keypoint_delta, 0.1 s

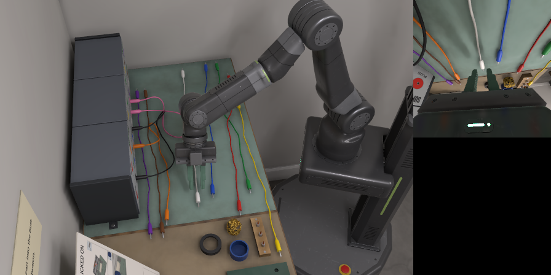R -37 1081 736, 3 87 -50, 100 0 5, 21. Base. Camera 1130, -1 77 64, 100 1 0

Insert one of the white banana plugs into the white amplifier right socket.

R497520491506500499505500502 B500500500
